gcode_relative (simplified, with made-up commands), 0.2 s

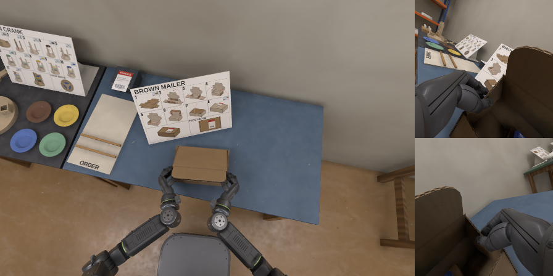R 487 -112 108, 88 36 -31, 40 -91 7, 0, tips 15 34 104, 15 45 106, 3 44 105, -11 41 103, -18 42 90. L 487 112 105, 88 -36 -31, -40 -91 -7, 3, tips 16 -32 104, 20 -49 107, 3 -47 106, -10 -41 102, -15 -40 90. Base. Camera 262 -45 1098, 36 3 -93, 10 -100 1

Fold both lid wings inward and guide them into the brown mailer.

T1 M100 (index) 0.3 1.5 0.7
T1 M100 (middle) 0.2 1.4 0.9
T1 M100 (little) -0.2 0.9 0.4
T2 G91 G1 X0.0 Y0.0 Z0.0 A0.0 B0.0 C0.0 S10.3
T2 M100 (thumb) -1.3 5.5 0.1
T2 M100 (index) 0.0 -1.7 -2.2
T2 M100 (middle) -0.1 -4.2 -0.6
T2 M100 (ring) -0.2 -6.7 -0.7
T2 M100 (little) 0.3 -5.5 -0.6
